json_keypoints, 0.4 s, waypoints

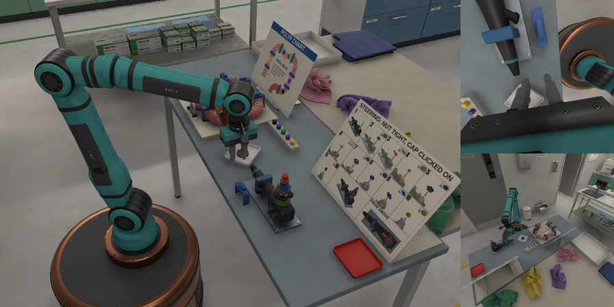R 323 -322 955, 0 1 -100, -95 30 0, 28. Base. Camera -420 -1108 1848, 52 58 -63, 74 -67 0
{"arm": {"points": [322.5, -323.6, 1075.0, 345.7, -329.5, 955.0, 300.1, -315.0, 955.0]}, "base": [0.0, 0.0, 0.000]}

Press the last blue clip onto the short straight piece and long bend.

{"arm": {"points": [274.3, -390.6, 1061.8, 297.0, -397.7, 941.7, 251.3, -383.2, 941.8]}}
